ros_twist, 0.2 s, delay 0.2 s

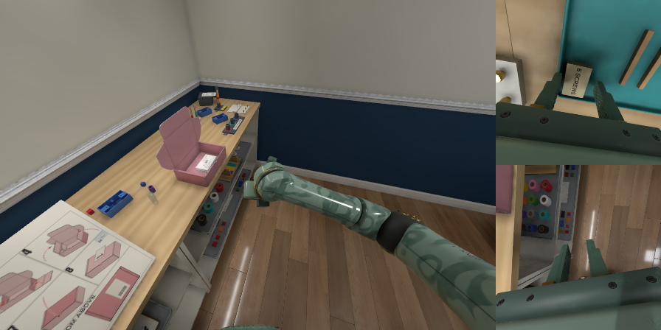R 488 -47 120, 46 11 -88, 0 -99 -12, 26. L 104 695 28, -2 -4 -100, 93 -36 0, 51. Base. Head -2 43. Camera 143 -4 593, 73 -2 -68, -3 -100 0

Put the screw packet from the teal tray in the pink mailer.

right_twist: {linear: {x: 0.000, y: 0.000, z: 0.000}, angular: {x: 0.00, y: 0.00, z: 0.00}}
right_gripper: {position: 0.026}
left_twist: {linear: {x: 0.018, y: -0.010, z: 0.004}, angular: {x: 0.00, y: 0.00, z: 0.00}}
left_gripper: {position: 0.050}
cmd_vel: {linear: {x: 0.000, y: 0.000}, angular: {z: 0.00}}
head: {pan: 0.00, tilt: 0.00}
